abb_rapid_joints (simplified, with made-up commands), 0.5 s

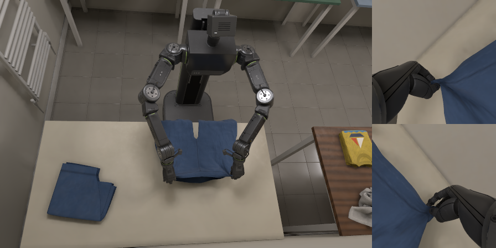R joints 95 32 -113 56 -83 39 -166, 717 -243 86, 0 0 -100, 98 20 0, 0, tips 13 42 101, 25 46 105, 3 48 105, -11 42 102, -24 43 92. L joints 95 14 -114 55 78 -48 52, 717 99 87, 0 0 -100, -100 0 0, 0, tips 16 -41 101, 14 -53 106, 4 -42 103, -10 -42 102, -23 -44 92. Torso joints 658. Base. Camera 997 -351 1445, -40 14 -91, 8 99 12
T_ROB_R: MoveAbsJ [95.1,31.8,-113.4,55.5,-83.2,39.1,-165.9], v10, fine, tool0;
T_ROB_R: g_MoveTo 0.0;
T_ROB_R: Set_thumb [13.4,42.0,101.0];
T_ROB_R: Set_index [25.2,45.8,104.8];
T_ROB_R: Set_middle [2.7,47.7,105.0];
T_ROB_R: Set_ring [-10.8,41.5,101.8];
T_ROB_R: Set_little [-23.5,43.2,91.9];
T_ROB_L: MoveAbsJ [95.3,14.5,-114.1,55.2,77.8,-47.6,52.4], v10, fine, tool0;
T_ROB_L: g_MoveTo 0.0;
T_ROB_L: Set_thumb [16.0,-41.4,100.8];
T_ROB_L: Set_index [13.8,-53.3,105.9];
T_ROB_L: Set_middle [4.0,-42.2,103.3];
T_ROB_L: Set_ring [-10.3,-42.4,102.3];
T_ROB_L: Set_little [-23.5,-44.1,92.1];
Set_torso [657.7];
Set_base [0.0,0.0,0.0];

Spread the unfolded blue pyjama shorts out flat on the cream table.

T_ROB_R: MoveAbsJ [95.4,32.3,-113.7,56.5,-83.6,38.9,-165.3], v300, fine, tool0;
T_ROB_R: Set_thumb [16.8,63.2,87.2];
T_ROB_R: Set_index [16.3,31.1,97.8];
T_ROB_R: Set_middle [4.0,39.3,100.5];
T_ROB_R: Set_ring [-10.8,41.3,101.7];
T_ROB_R: Set_little [-23.4,43.1,91.9];
T_ROB_L: MoveAbsJ [95.7,14.8,-114.2,56.1,77.3,-47.7,53.1], v300, fine, tool0;
T_ROB_L: Set_thumb [16.7,-61.7,88.7];
T_ROB_L: Set_index [17.0,-31.2,96.8];
T_ROB_L: Set_middle [4.3,-37.3,100.7];
T_ROB_L: Set_ring [-10.3,-43.0,102.3];
T_ROB_L: Set_little [-23.3,-44.9,92.2];
Set_base [104.1,-9.5,0.0];
